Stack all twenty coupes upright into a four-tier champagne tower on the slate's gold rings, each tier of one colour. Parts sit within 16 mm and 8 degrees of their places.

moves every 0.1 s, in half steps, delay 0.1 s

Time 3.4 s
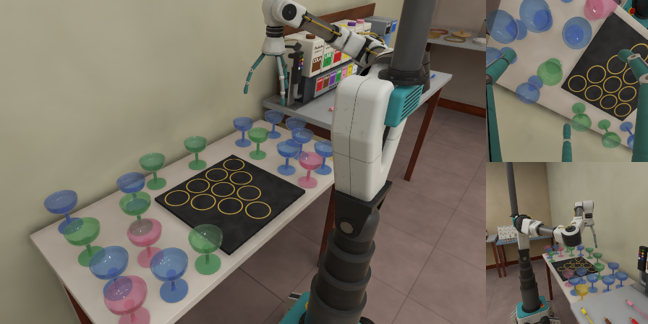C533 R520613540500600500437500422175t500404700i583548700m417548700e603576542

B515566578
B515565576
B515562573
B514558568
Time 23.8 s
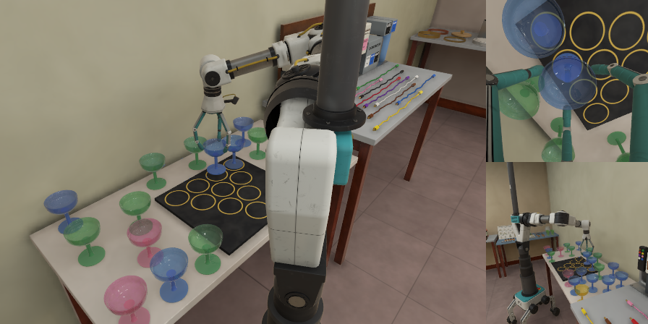C533 R475656519500600500479500402085t500452700i542525699m457525699e562559503

hold
hold
R500494496
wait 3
R502510499
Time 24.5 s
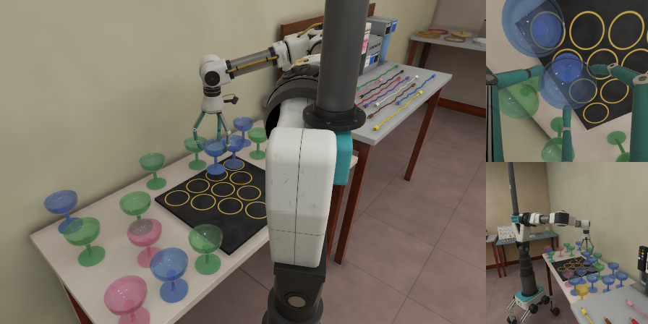C533 R474656519500600500479500402085t500452700i542525699m457525699e562559503

R503522501
R503530501
R502528499
hold
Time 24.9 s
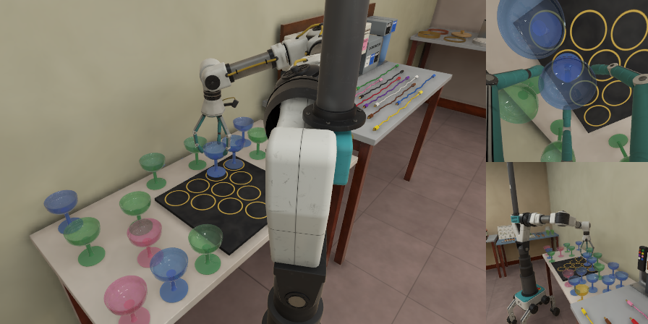C533 R474660519500600500479500402085t500452700i542525699m457525699e561559503

R502506496501500502500
hold
hold
hold
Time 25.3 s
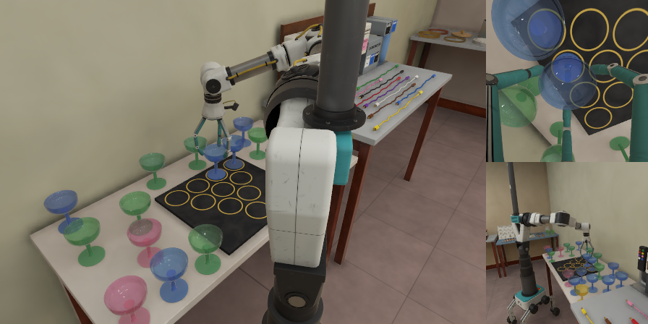C533 R474662519500600500479500402085t500452700i542525699m457525699e561559503

R502498499t500504499i494498500m505498500
Rt500501500i498499500m502499500
Rt500499500i501500500m499500500
R501496497t500498500i501500500m499500500
R501494497t500498500i502501500m498501500
R501490497t500498500i502501500
R500476496t500494500i505503500m495503500
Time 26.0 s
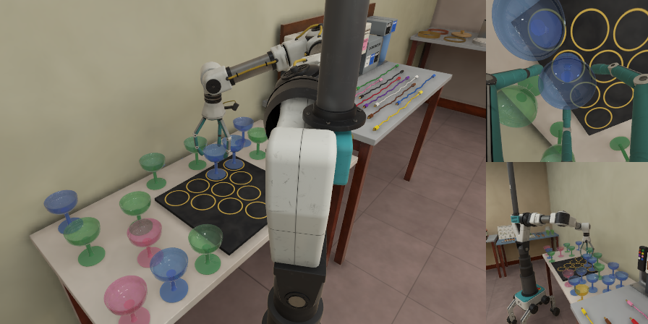C533 R474662519500600500479500402089t500450699i544525700m455525700e561559503

R496462493m497502500
R480452484
R460452471
R431458454
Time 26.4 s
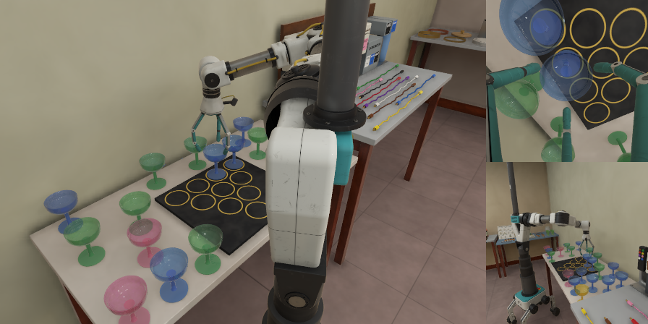C533 R472656518500600500479500402098t500445699i548528700m452527700e561559503

R409468442
R395478432
R389484430
R388490429
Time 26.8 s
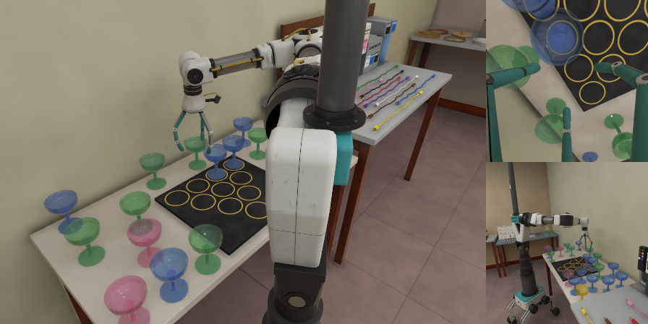C533 R457651509500600500479500402098t500444699i548528700m452527700e550563506

R388492429
R390496428e386534499
R390496428e384528493
R388496429
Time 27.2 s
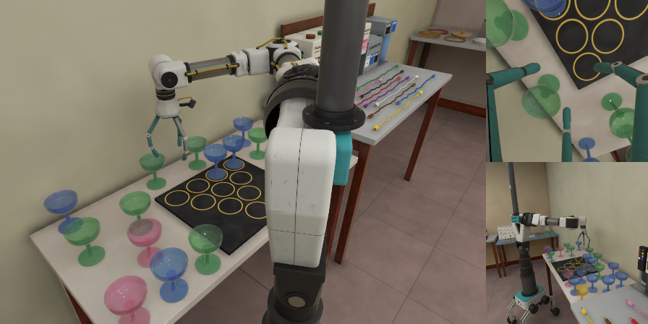C533 R437650497500600500479500402098t500444699i548528700m452527700e531571507

R388496429
R388496429
R390494428
R390496428
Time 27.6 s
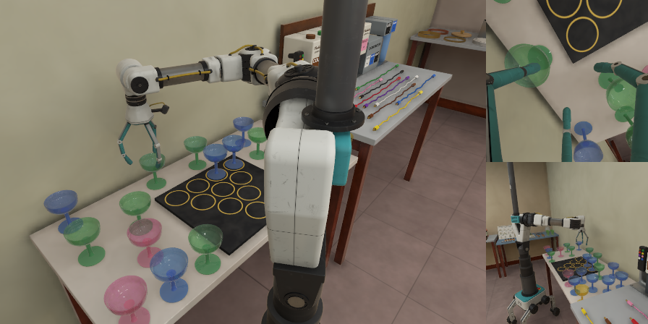C533 R417650485500600500479500402098t500444699i548528700m452527700e510576504

R390496428
R388496429
R388496429e390504439
R390496428e389504430
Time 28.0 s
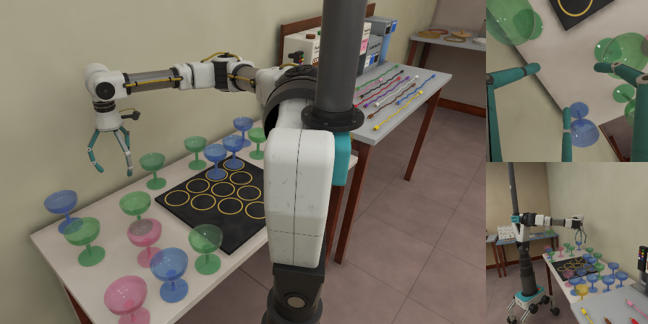C533 R398650473500600500479500402098t500444699i548528700m452527700e489579496

R390498428e394502423
R390500428e396502415
R391502429
R396506433
